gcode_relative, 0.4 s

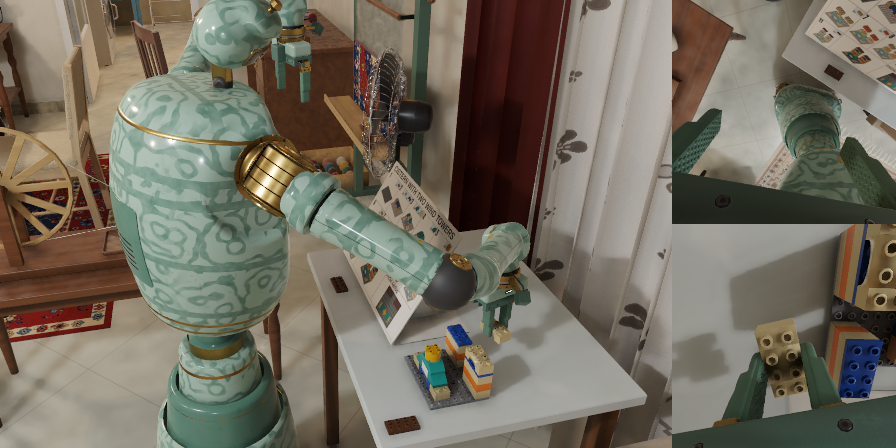R 511 -360 89, 1 -2 -100, -100 6 -1, 31. L 352 225 484, 1 2 -100, 1 -100 -2, 110. Base. Camera -320 -1088 932, 45 75 -49, 85 -52 -1

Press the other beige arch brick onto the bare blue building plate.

T1 G91 G1 X-53.3 Y34.4 Z23.0 A0.1 B-0.4 C-11.4 S20.7
